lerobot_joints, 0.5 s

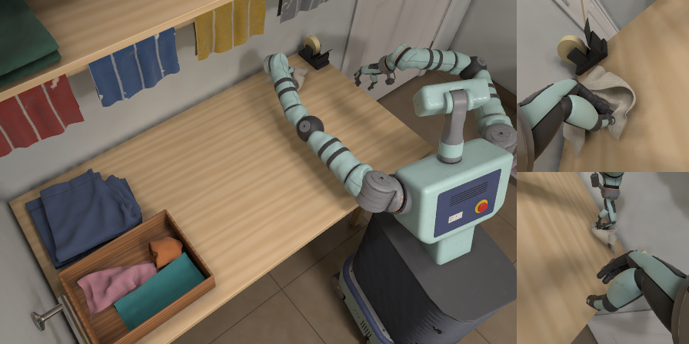R joints 111 51 -58 103 101 -94 73, 598 -15 898, 0 0 -100, 84 54 0, 32, tips 12 17 104, 18 62 105, 3 62 105. L joints 103 38 -32 28 105 -90 -19, 791 206 813, 0 0 -100, -64 77 0, 0, tips 13 -31 105, 18 -39 105, 5 -41 105. Torso joints 65. Base. Camera -313 839 2052, 51 -24 -83, -40 -91 2
{"right_j1.pos": 110.6, "right_j2.pos": 51.0, "right_j3.pos": -58.1, "right_j4.pos": 102.7, "right_j5.pos": 101.2, "right_j6.pos": -93.6, "right_j7.pos": 72.6, "right_grip.pos": 40, "right_thumb_x.pos": 12.2, "right_thumb_y.pos": 17.1, "right_thumb_z.pos": 104.2, "right_index_x.pos": 17.7, "right_index_y.pos": 61.6, "right_index_z.pos": 105.2, "right_middle_x.pos": 3.3, "right_middle_y.pos": 61.8, "right_middle_z.pos": 105.0, "left_j1.pos": 102.5, "left_j2.pos": 37.6, "left_j3.pos": -31.8, "left_j4.pos": 27.6, "left_j5.pos": 104.5, "left_j6.pos": -89.6, "left_j7.pos": -18.8, "left_grip.pos": 0, "left_thumb_x.pos": 12.8, "left_thumb_y.pos": -30.5, "left_thumb_z.pos": 104.7, "left_index_x.pos": 17.7, "left_index_y.pos": -39.2, "left_index_z.pos": 104.5, "left_middle_x.pos": 4.6, "left_middle_y.pos": -41.3, "left_middle_z.pos": 104.8, "t1.pos": 64.6, "forward.pos": 0.0, "left.pos": 0.0, "turn_left.pos": 0.0}

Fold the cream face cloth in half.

{"right_j1.pos": 110.7, "right_j2.pos": 51.0, "right_j3.pos": -58.1, "right_j4.pos": 102.8, "right_j5.pos": 101.2, "right_j6.pos": -93.7, "right_j7.pos": 72.6, "right_grip.pos": 40, "right_thumb_x.pos": 12.3, "right_thumb_y.pos": 16.8, "right_thumb_z.pos": 104.2, "right_index_x.pos": 17.7, "right_index_y.pos": 61.7, "right_index_z.pos": 105.2, "right_middle_x.pos": 3.3, "right_middle_y.pos": 61.9, "right_middle_z.pos": 104.9, "left_j1.pos": 99.7, "left_j2.pos": 40.2, "left_j3.pos": -31.6, "left_j4.pos": 35.8, "left_j5.pos": 105.3, "left_j6.pos": -91.4, "left_j7.pos": -13.7, "left_grip.pos": 0, "left_thumb_x.pos": 17.4, "left_thumb_y.pos": -64.6, "left_thumb_z.pos": 86.0, "left_index_x.pos": 14.7, "left_index_y.pos": -18.1, "left_index_z.pos": 91.5, "left_middle_x.pos": 4.1, "left_middle_y.pos": -30.9, "left_middle_z.pos": 98.4, "t1.pos": 64.4, "forward.pos": 0.0, "left.pos": -0.2, "turn_left.pos": 0.0}
